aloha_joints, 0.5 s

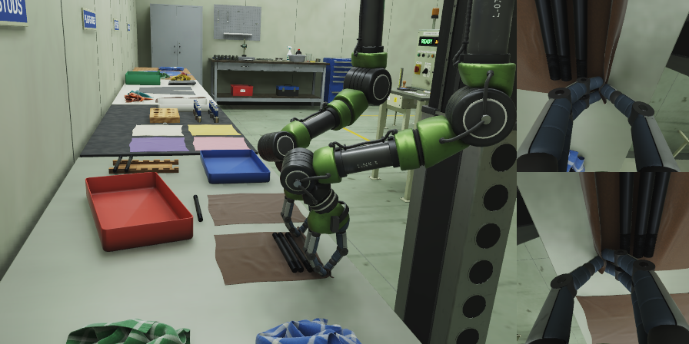R joints -25 -12 85 17 -109 25, 258 -106 838, 0 0 -100, 100 0 0, 0, tips 0 -7 146, 12 7 147, -12 7 147. L joints -26 -11 83 18 -109 26, 259 97 837, -1 0 -100, -100 0 1, 0, tips 0 5 146, 12 -8 147, -12 -8 146. Torso joints 832. Base. Camera 609 937 1316, -21 -93 -29, -98 21 4
[-0.455, -0.188, 1.453, 0.310, -1.910, 0.461, 0.00, 0.000, 0.005, 0.146, 0.012, -0.008, 0.147, -0.012, -0.008, 0.146, -0.435, -0.211, 1.478, 0.289, -1.903, 0.441, 0.00, 0.000, -0.007, 0.146, 0.012, 0.007, 0.147, -0.012, 0.007, 0.147, 0.832, 0.000, 0.000, 0.000]

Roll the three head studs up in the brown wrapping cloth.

[-0.455, -0.186, 1.448, 0.308, -1.906, 0.460, 0.00, 0.000, 0.003, 0.145, 0.012, -0.004, 0.147, -0.012, -0.002, 0.147, -0.435, -0.208, 1.472, 0.288, -1.900, 0.439, 0.00, 0.000, 0.017, 0.134, 0.012, -0.013, 0.139, -0.012, -0.012, 0.139, 0.831, 0.000, 0.000, 0.000]
